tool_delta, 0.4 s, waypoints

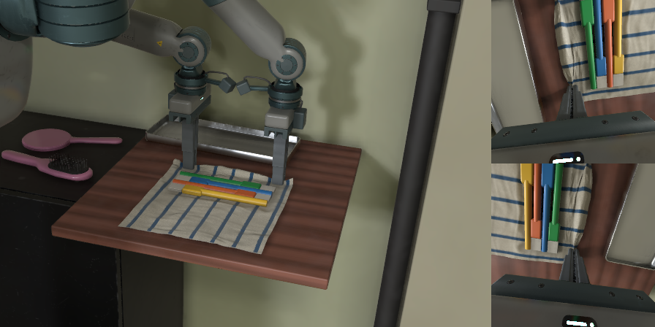R 102 628 1226, 1 100 0, 27 0 96, 2. L -90 628 1280, 0 100 0, -27 0 -96, 2. Base. Camera 641, 2 44 90, 100 -5 0

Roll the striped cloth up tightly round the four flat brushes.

R499500491500500500498 L500501491500500500498 B500500500
